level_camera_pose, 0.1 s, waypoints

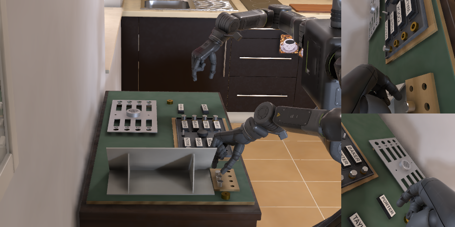R 140 659 2062, -1 100 0, -89 -1 -46, 35, tips 15 12 125, 15 81 126, 6 44 74, -10 40 66, -21 39 59. L 163 756 1497, -42 87 -28, 55 0 -83, 13, tips 15 -27 124, 15 -67 126, 6 -44 75, -10 -40 66, -21 -39 59. Base. Camera 804, 1 37 93, 100 -3 0
R535665766499600500411499454035t500500500i500500500m500500500r500500500l500500500 L541689624458587472555500417013t500500500i500500500m500500500r500500500l500500500 B500500500

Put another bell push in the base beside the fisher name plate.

R535665766499600500411499454034t500498500m500500499 L541692624459587473555500417013t500501500i499500500r500500501l501500500
